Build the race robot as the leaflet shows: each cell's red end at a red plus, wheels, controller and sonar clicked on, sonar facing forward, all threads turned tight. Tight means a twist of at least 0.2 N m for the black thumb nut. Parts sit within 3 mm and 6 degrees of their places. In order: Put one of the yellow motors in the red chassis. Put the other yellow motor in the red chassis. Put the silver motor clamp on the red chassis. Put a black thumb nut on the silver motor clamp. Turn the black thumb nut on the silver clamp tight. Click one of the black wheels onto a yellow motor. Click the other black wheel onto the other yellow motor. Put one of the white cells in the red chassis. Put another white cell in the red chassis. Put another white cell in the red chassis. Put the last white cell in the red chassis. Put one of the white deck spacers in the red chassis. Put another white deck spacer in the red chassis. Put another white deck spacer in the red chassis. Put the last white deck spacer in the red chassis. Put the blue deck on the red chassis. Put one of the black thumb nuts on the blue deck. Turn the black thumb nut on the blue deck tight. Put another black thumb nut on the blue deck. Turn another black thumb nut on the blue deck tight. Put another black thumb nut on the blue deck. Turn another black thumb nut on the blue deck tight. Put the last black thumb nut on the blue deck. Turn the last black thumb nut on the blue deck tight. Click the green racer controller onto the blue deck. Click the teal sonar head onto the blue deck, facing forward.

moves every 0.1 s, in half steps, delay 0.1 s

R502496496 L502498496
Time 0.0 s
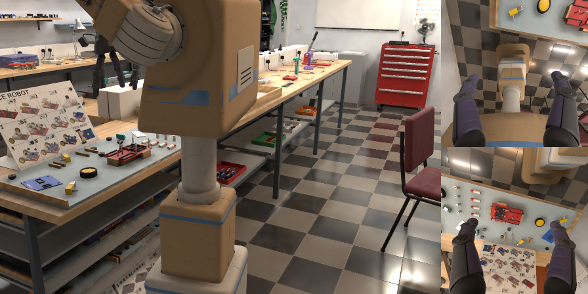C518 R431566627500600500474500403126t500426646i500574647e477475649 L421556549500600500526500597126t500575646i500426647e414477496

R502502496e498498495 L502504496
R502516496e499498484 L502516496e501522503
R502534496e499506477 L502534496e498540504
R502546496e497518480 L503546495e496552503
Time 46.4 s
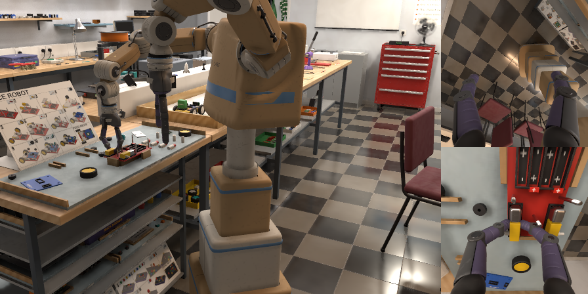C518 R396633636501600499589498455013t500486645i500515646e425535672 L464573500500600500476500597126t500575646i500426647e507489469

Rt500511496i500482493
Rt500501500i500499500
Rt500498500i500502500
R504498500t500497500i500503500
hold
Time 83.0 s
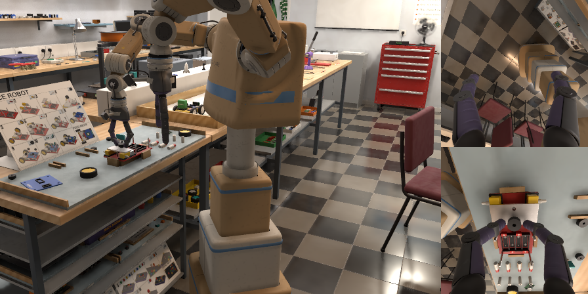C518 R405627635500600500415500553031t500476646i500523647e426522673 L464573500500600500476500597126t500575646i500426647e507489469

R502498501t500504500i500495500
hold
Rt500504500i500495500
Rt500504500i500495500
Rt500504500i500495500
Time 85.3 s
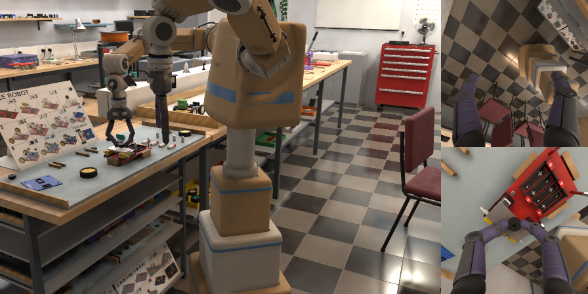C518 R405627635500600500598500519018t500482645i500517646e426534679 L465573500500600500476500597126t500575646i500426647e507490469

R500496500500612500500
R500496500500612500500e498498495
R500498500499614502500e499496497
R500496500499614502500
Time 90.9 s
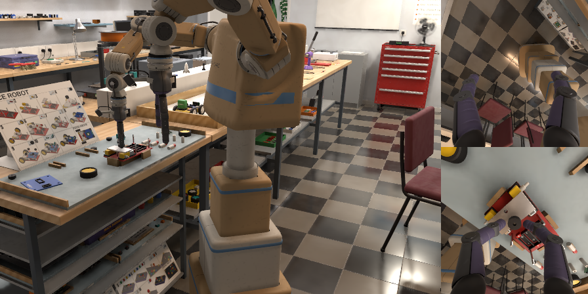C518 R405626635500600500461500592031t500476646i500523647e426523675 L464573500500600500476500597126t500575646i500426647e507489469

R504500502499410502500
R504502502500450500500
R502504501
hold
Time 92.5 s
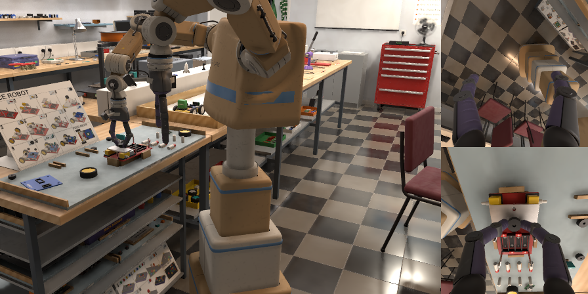C518 R405627635500600500415500553019t500482645i500517646e426522673 L464573500500600500476500597126t500575646i500426647e507489469

R502496501500600500500
R504496502500612500500i500481493
R504496502500614500500
R502498501500612500500
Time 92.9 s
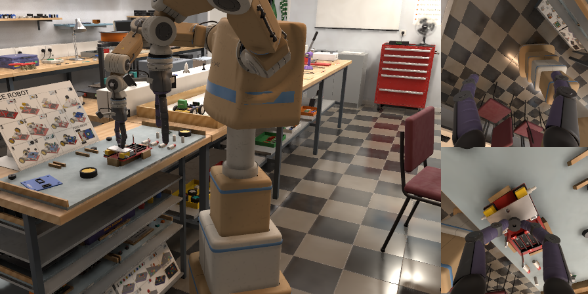C518 R405627635500600500460500592018t500482646i500517646e426525675 L464573500500600500476500597126t500575646i500426647e507489469

R502496501500610500500
R502496501500612500500
R502498501500614500500
R503496499500612500500
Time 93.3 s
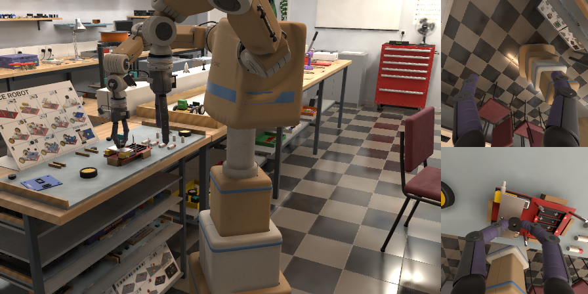C518 R405627636500600500538500593018t500482646i500517646e426529677 L464573500500600500476500597126t500575646i500426647e507489469

R503496499500616500500
R503496499500614500500
R502496501500614500500
R502498501500614500500e502512501
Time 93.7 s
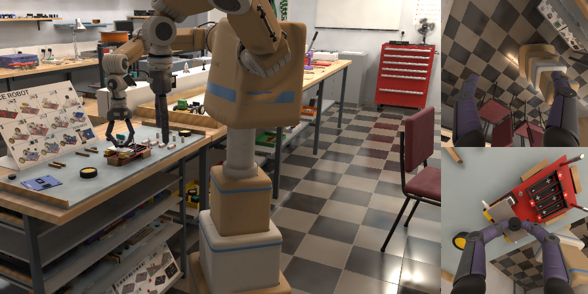C518 R405627636500600500592500538018t500482646i500517646e426533679 L464573500500600500476500597126t500575646i500426647e507489469

R502496501500614500500e499504497
R501496498500612500500e501500498
R500496500500612500500
R500496500500614500500e498498495
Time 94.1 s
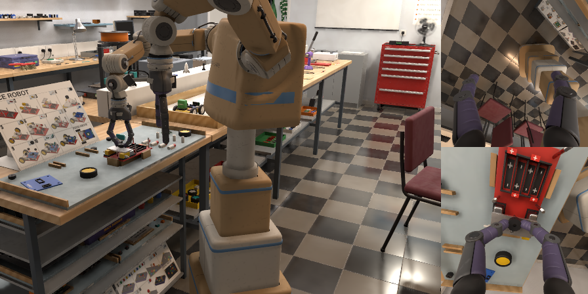C518 R405627636500600500592500460018t500482645i500517646e427535679 L465573500500600500476500597126t500575646i500426647e507490469

R502496501500614500500
R500496500499614502500e499490497
R500496500499616502500
R500496500500614500500e501502498
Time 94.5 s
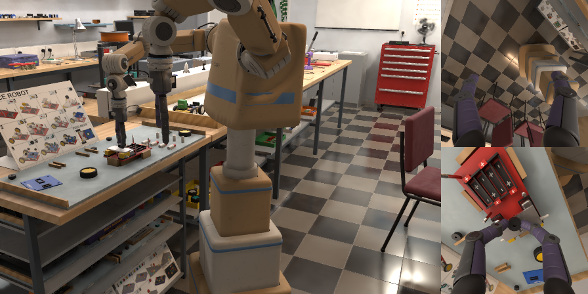C518 R405627636500600500535500406018t500483646i500517646e427535679 L464573500500600500476500597126t500575646i500426647e507489469

R502498501498612499500e497498494
R502496501500612500500
R502496501500612500500e498498495
R502498501500614500500
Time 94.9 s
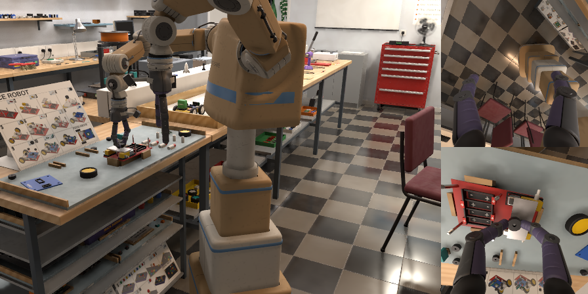C518 R405627635500600500457500410018t500482646i500517646e427535679 L464573500500600500476500597126t500575646i500426647e507489469

R502496501500612500500e501504498
R502496501498612499500
R501496503500588500500
R502496501500546500500
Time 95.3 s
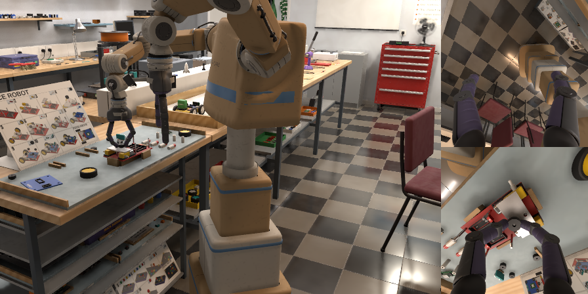C518 R405627635500600500405500468018t500482646i500517646e427536679 L464573500500600500476500597126t500575646i500426647e507489469

R502496501
hold
hold
hold
hold
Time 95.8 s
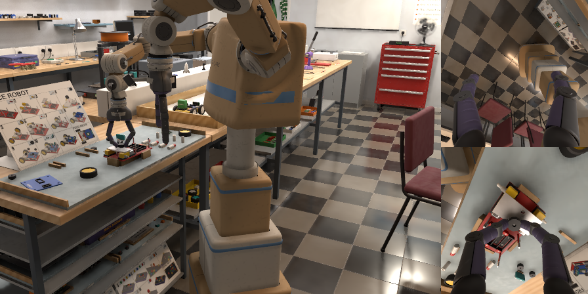C518 R405627635500600500401500488018t500482646i500517646e427537679 L464573500500600500476500597126t500575646i500426647e507489469

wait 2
Rt500506498i500490497
Rt500501500i500499500
Rt500498500i500502500
Rt500496500i500504500
Rt500496499i500504499
R504496502i500503500
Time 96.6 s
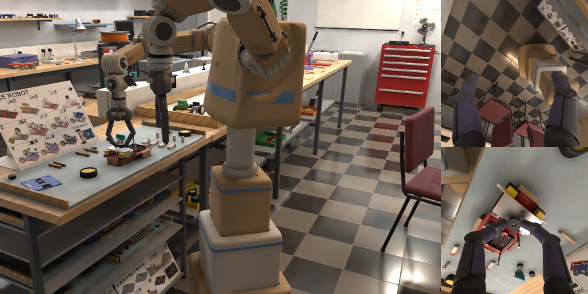C518 R405627635500600500401500488023t500479646i500519647e427537679 L464573500500600500476500597126t500575646i500426647e507489469

Rt500499500i500503500
hold
R502496501
R500492500e499488497
R500492500500476500500t500499500e496474491
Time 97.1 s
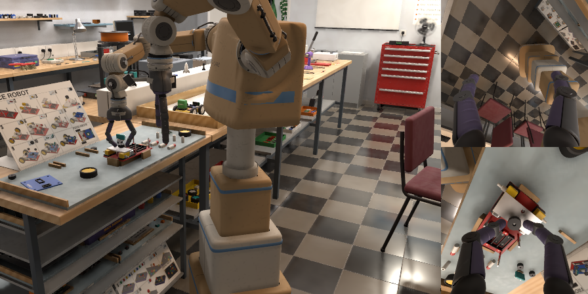C518 R405627636500600500401500488030t500477646i500523647e427537680 L464573500500600500476500597126t500575646i500426647e507489469

R502494501500434500500e496476491
R502496501500400500500
R504498502500390500500
R504498502499386502500e496478491
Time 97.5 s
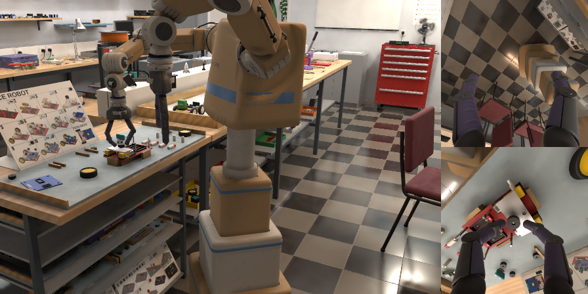C518 R405626635500600500413500451031t500476646i500523647e426533679 L464573500500600500476500597126t500575646i500426647e507490469

R502498501499388502500
R502496501500388500500
R502498501502388501500
R502496501502386501500
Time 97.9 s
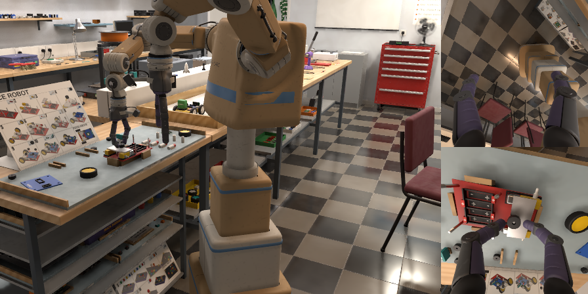C518 R405626635500600499474499403031t500476646i500523647e426529678 L464573500500600500476500597126t500575646i500426647e507489469

R504498502500384500500
R504496502500386500500
R502498501500388500500
R502498501500386500500
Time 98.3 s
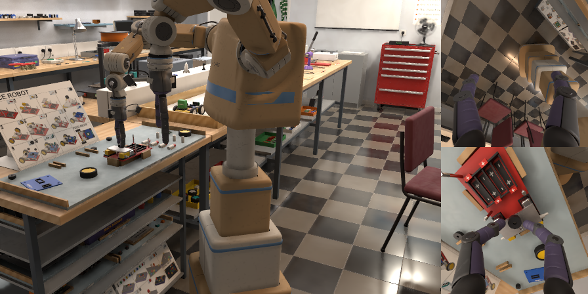C518 R405626636500600500551500414031t500476646i500523647e426526676 L464573500500600500476500597126t500575646i500426647e507489469

R502496501499388502500
R502496501499388502500
R504498502502388501500e498498495
R504498502502388501500
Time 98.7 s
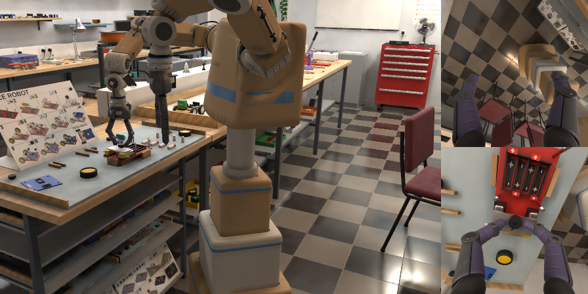C518 R405626635500600499597500478031t500476646i500523647e426523675 L464573500500600500476500597126t500575646i500426647e507489469

R502498501500386500500e499504497
R502496501500386500500
R504498502500388500500e499504502
R502498501499388502500
